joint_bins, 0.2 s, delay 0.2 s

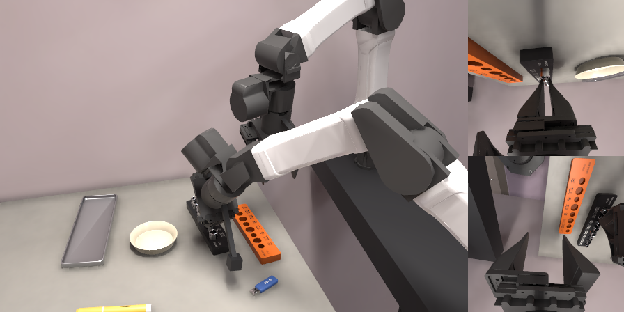R joints 24 7 109 69 101 106, 320 -173 119, 1 -21 -98, 99 15 -2, 66. L joints 43 53 69 16 66 -25, 465 -145 36, 17 -72 -68, 97 23 0, 10. Camera 533 616 589, -13 -88 -46, -99 15 0

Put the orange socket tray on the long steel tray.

130 132 126 127 128 130 224 124 115 131 137 127 126 0
